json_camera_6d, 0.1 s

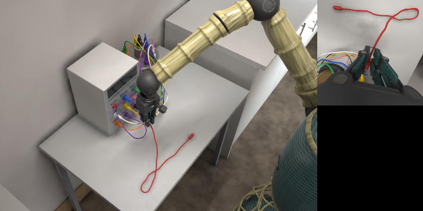R -47 57 1396, -4 61 79, -78 47 -41, 12. Base. Camera 1283, 2 -65 -76
{"arm": {"position": [-0.047, 0.057, 1.396], "rotation": [0.623, 0.636, -0.456, -0.781, 0.473, -0.408], "gripper": 0.012}, "base": [0.000, 0.000, 0.000]}

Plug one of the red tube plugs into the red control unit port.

{"arm": {"position": [-0.094, 0.042, 1.388], "rotation": [0.771, 0.529, -0.354, -0.634, 0.585, -0.506], "gripper": 0.000}, "base": [0.000, 0.000, 0.000]}
